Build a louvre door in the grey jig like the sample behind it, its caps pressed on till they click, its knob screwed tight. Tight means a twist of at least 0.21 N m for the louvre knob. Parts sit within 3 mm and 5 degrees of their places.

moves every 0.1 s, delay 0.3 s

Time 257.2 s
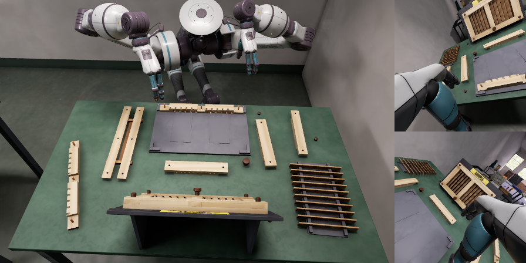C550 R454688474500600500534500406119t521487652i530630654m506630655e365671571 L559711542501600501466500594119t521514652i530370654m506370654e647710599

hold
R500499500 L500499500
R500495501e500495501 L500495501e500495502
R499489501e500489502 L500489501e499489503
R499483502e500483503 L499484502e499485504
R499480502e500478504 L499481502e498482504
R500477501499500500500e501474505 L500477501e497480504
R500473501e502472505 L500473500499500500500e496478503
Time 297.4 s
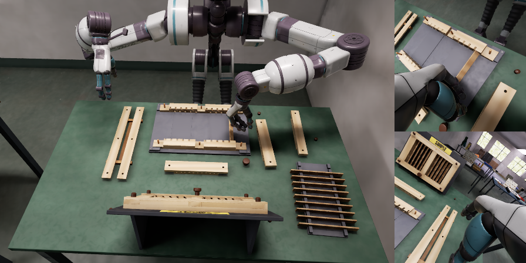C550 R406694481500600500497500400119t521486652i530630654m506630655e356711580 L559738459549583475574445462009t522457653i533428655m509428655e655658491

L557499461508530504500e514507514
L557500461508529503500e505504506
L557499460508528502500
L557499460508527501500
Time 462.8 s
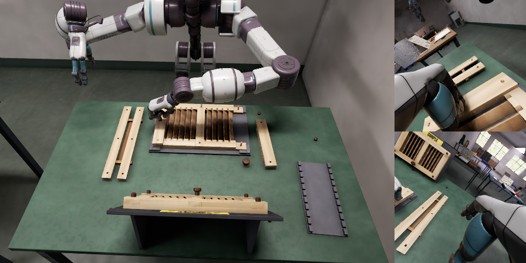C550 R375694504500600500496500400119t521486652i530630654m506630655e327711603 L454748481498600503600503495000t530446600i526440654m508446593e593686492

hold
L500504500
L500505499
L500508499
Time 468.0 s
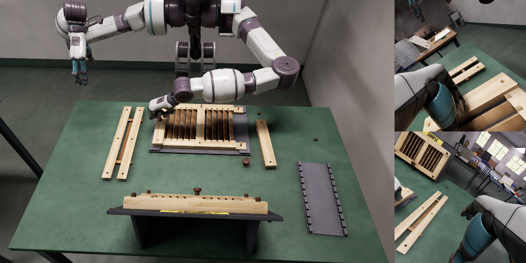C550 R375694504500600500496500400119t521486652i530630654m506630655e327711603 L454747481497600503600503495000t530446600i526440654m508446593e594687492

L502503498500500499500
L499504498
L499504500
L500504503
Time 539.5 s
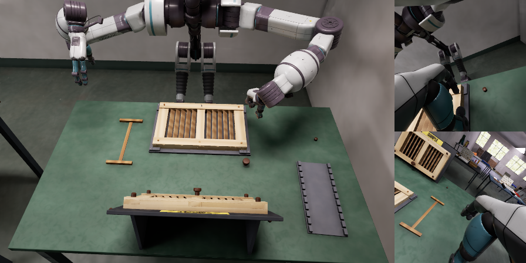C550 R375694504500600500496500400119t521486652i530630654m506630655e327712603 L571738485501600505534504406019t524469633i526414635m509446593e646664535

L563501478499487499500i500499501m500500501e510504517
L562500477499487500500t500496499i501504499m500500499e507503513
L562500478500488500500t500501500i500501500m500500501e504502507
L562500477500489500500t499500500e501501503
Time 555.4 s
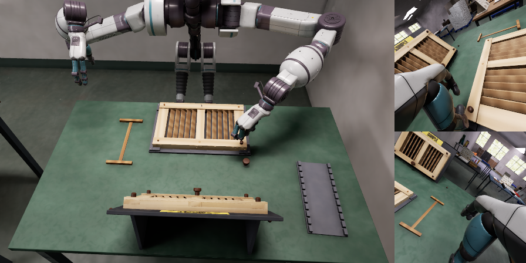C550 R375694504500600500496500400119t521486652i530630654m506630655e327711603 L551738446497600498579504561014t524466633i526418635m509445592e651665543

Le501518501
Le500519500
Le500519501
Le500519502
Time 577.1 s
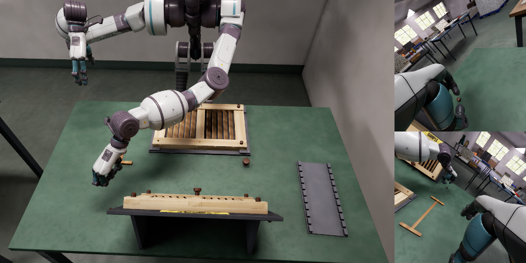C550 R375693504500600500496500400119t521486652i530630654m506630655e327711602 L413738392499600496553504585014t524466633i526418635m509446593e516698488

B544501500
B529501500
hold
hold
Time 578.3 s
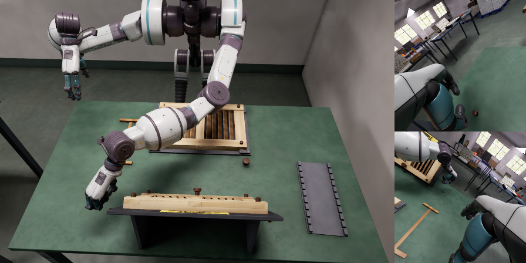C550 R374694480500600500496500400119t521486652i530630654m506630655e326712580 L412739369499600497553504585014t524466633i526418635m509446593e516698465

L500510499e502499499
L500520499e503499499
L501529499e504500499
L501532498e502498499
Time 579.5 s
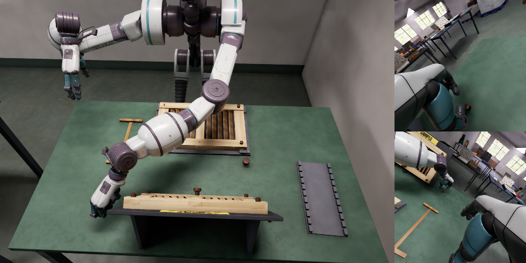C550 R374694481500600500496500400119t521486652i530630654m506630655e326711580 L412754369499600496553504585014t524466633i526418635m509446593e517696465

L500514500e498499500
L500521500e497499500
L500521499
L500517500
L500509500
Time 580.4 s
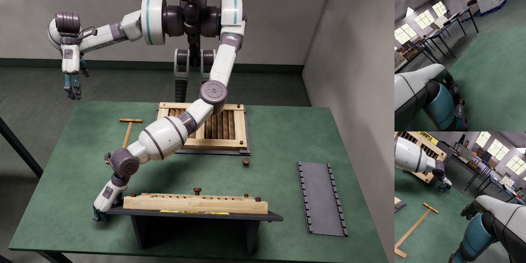C550 R374694481500600500496500400119t521486652i530630654m506630655e326711580 L412763369499600497553503585014t524466633i526418635m509446593e516698465

hold
L501501500
L501503500
L500505500
L499505500
L499505500
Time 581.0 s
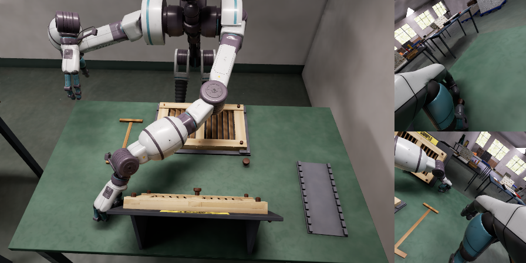C550 R374694481500600500496500400119t521486652i530630654m506630655e326711580 L412763369499600497553504585014t524466633i526418635m509446593e516698465

L500505500
L500500500
hold
hold
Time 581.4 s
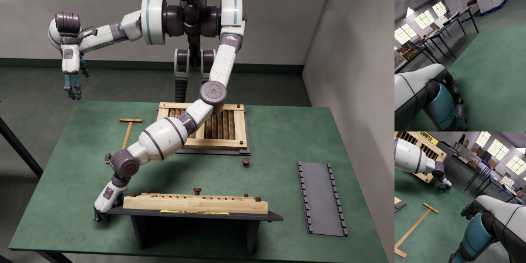C550 R374694481500600500496500400119t521486652i530630654m506630655e326711580 L412765369498600497553504585014t524466633i526418635m509446593e515699466

hold
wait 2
L500500500
L500499500
hold
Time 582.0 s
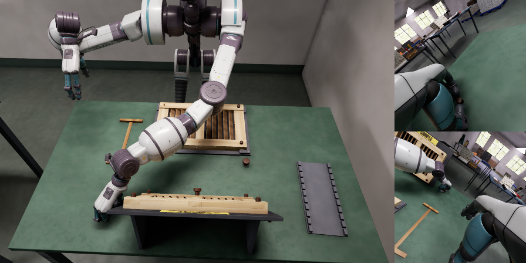C550 R374694481500600500496500400119t521486652i530630654m506630655e326711580 L412765369499600497553504585014t524466633i526418635m509446593e515699466

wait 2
Lt500499500i500502500
Lt500496500i500505500
hold
Li501505500
Lt500498500i501505500
Li501505500
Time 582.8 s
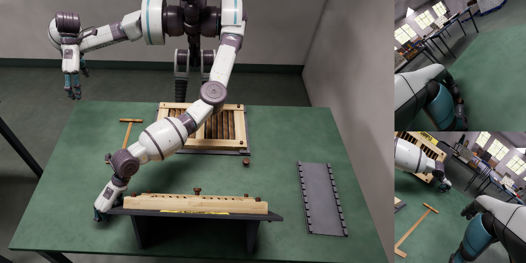C550 R374694481500600500496500400119t521486652i530630654m506630655e326711580 L412765369499600497553504585012t524465633i526419635m509446593e515699466

Lt500498500i500505500
Lt500497500i500505500
Lt500500499i500501499
Lt501497498i501503498m500500497
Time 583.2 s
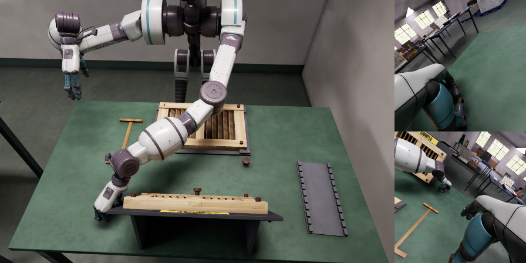C550 R374694481500600500496500400119t521486652i530630654m506630655e326711580 L412765369499600497553504585005t524461633i527426635m509446593e515699466

Lt501495497i501505496m500501496
Lt501494497
Lt501493498i501506498m500500496
Lm500500496
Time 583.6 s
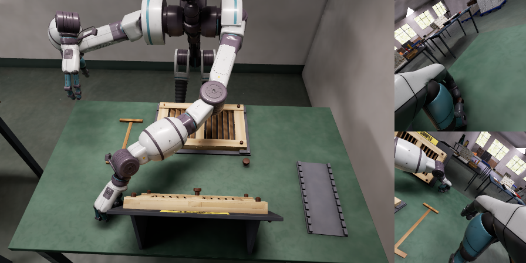C550 R374694481500600500496500400119t521486652i530630654m506630655e326711580 L412764369499600497553504585004t524461633i527428635m509446592e515699466

Lm500500496
Lm500500496
Li501506497m500500496
hold
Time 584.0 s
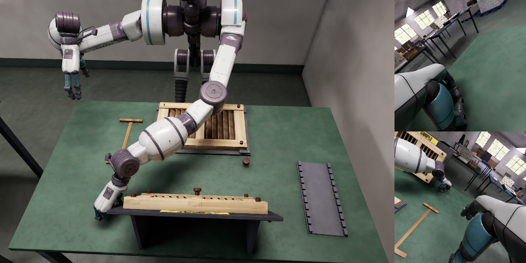C550 R374694481500600500496500400119t521486652i530630654m506630655e326711580 L412765369499600497553504585002t524459632i527428635m509446587e515699466

L500495500m500500497
L500487500
L500475500500501500500m500499498
L500463500501504500500
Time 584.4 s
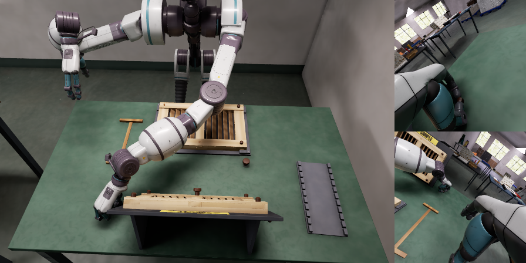C550 R374694481500600500496500400119t521486652i530630654m506630655e326711580 L412765369499600497553504585002t524459633i527429635m509446582e515699466

L503452503501509500500m500498498e513478493
L506445510500514500500e524468489
L513453524500519501500e543473487
L522471541500523501500e560490489
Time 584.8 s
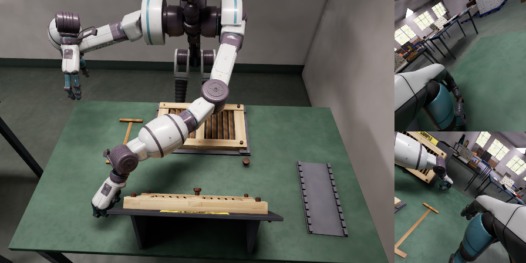C550 R374694481500600500496500400119t521486652i530630654m506630655e326711580 L412756369498600497555504583002t524459633i527429635m509446580e517695464

L529490554501527500500e566507493
L531498558502529500500e561512497
L531500559502530500500e555515501
L530501559502531500500
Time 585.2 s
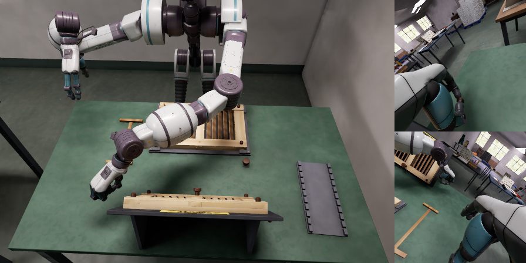C550 R374694481500600500496500400119t521486652i530630654m506630655e326712580 L417738378498600496573504568003t524459633i527429635m509444578e533686460

L530501559503531500500
L530501559503531500500
L530502559503530500500
L530501559502528499500
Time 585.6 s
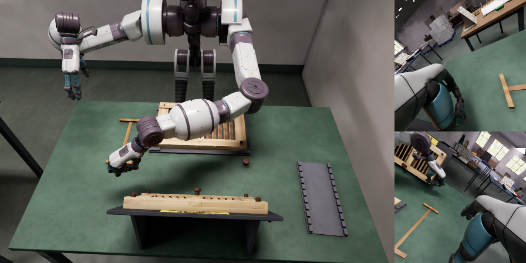C550 R374694481500600500496500400119t521486652i530630654m506630655e326712580 L428737402497600497594504533003t524459633i527429635m509444578e557691461

L530501559502526499500
L530501559502524499500e527510508
L527507554502520499500e524510508
L522513544502514499500e519511508
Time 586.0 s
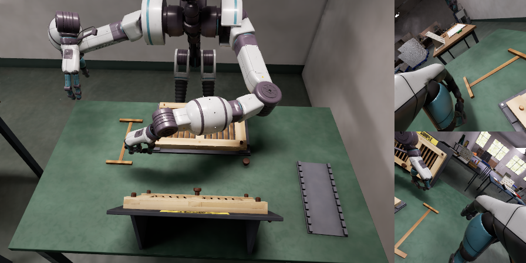C550 R374694481500600500496500400119t521486652i530630654m506630655e326712580 L440737426496600499600504493003t524459633i527429635m509444578e571699464

L514521530503509499500e513514508
L508525516
L503522506
L501513502
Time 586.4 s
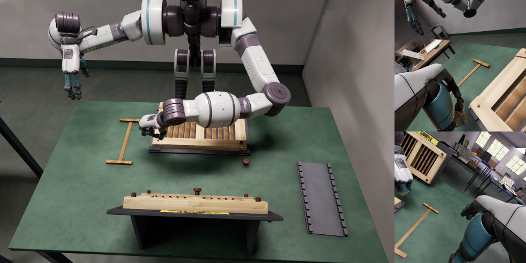C550 R374694481500600500496500400119t521486652i530630654m506630655e326712580 L450739447496600500594504466003t524459633i527429635m509444578e582703468

L500503501500500500500
hold
L500500500
hold
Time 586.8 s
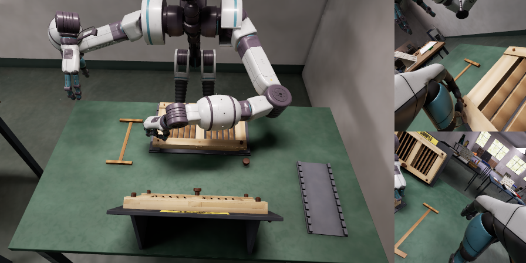C550 R374694481500600500496500400119t521486652i530630654m506630655e326711580 L453747451496600502593504463003t524459633i527429635m509444578e584707470

L500503499
L499505498
L499506498
L499506498
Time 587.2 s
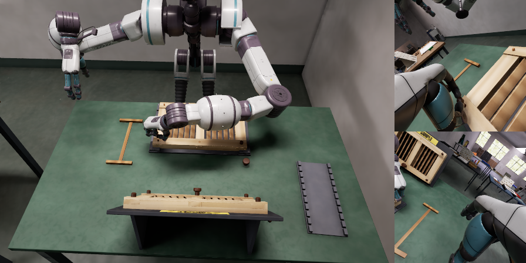C550 R374694481500600500496500400119t521486652i530630654m506630655e326711580 L453747452496600502593504463003t524459633i527429635m509444578e584708470

L500506499
L500505499
L500505500
L500505500
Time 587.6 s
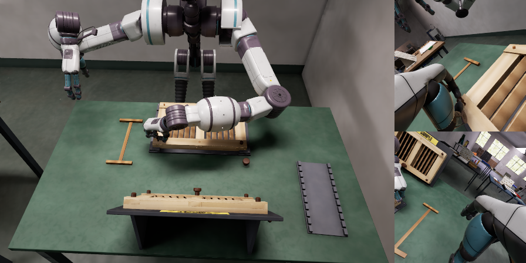C550 R374694481500600500496500400119t521486652i530630654m506630655e326711580 L452749451496600502593504463003t524459633i527429635m509444578e583709470

L499504500
L499502498
L499502499
L500502501
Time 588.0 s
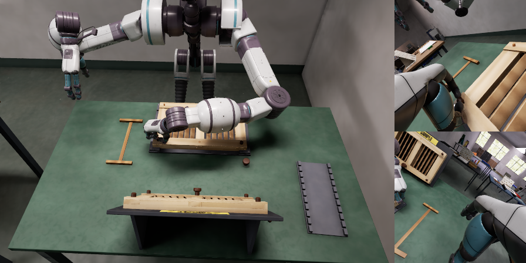C550 R374694481500600500496500400119t521486652i530630654m506630655e326711580 L452751451496600502593504463003t524459633i527429635m509444578e583710470

hold
L501501501
hold
L501501499
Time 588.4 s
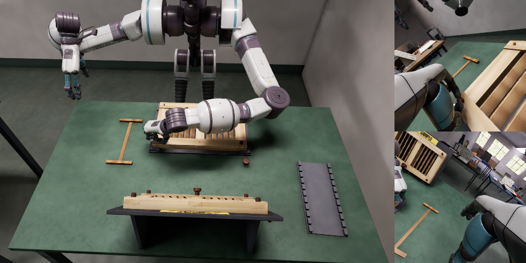C550 R374694481500600500496500400119t521486652i530630654m506630655e326711580 L452752451496600502593504463003t524459633i527429635m509444578e583710471

hold
L500501499
L500501500
hold
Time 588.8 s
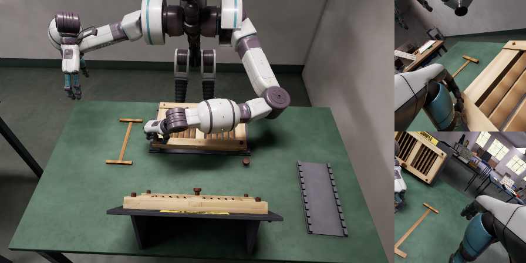C550 R374694481500600500496500400119t521486652i530630654m506630655e326711580 L452752451496600502593504463003t524459633i527429635m509444578e583711471

L500501500
hold
hold
Lt501491496i502509495m500500501
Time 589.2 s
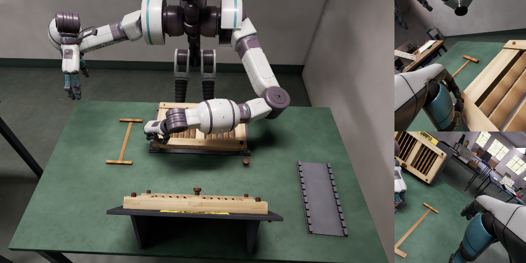C550 R374694481500600500496500400119t521486652i530630654m506630655e326711580 L452753451496600502593504463003t524459633i527429635m509444578e583711471

Lt501485493i503514492
L500502500t502484493i503515492
L500503500t502484493i502516491
L500505500m500500499
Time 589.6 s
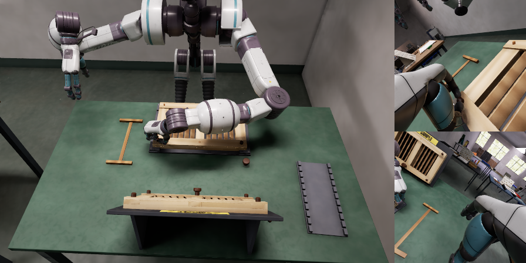C550 R374694481500600500496500400119t521486652i530630654m506630655e326711580 L452753451496600502593504463003t524459633i527429635m509444579e583711471

L500507501
L500508501t505484493
L501509501
L501510501
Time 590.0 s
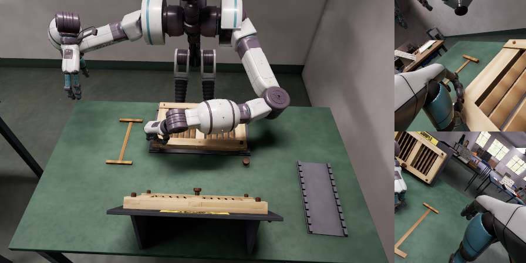C550 R374694481500600500496500400119t521486652i530630654m506630655e326711580 L452753450496600502593504463001t522458632i535430635m509444579e583711471

L500500500
Lt505484493i494514493
hold
hold
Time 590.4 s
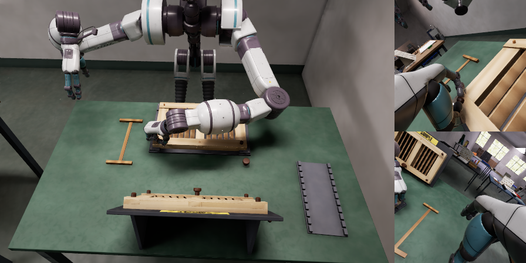C550 R374694481500600500496500400119t521486652i530630654m506630655e326711580 L452754451496600502593504463000t521458632i536430634m509444578e583712471

Li501517490
hold
L500501500t503489495i501512493
Lt500497499i497504498
